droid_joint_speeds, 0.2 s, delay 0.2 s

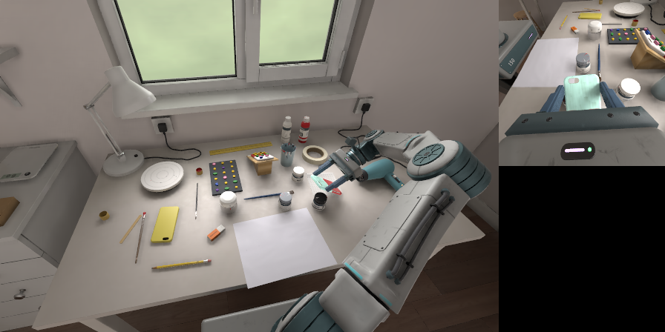R joints 64 59 38 76 10 92 50, 497 -232 846, -12 82 -56, 99 14 0, 69. Torso joints 404. Base. Head -11 42. Camera 5 134 1421, 72 -14 -67, -20 -98 0

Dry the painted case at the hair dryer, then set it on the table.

[0.06, -0.04, -0.01, 0.10, 0.07, -0.12, 0.03, 0.41, 0.000, 0.000, 0.000, 0.00, 0.00, 0.00]
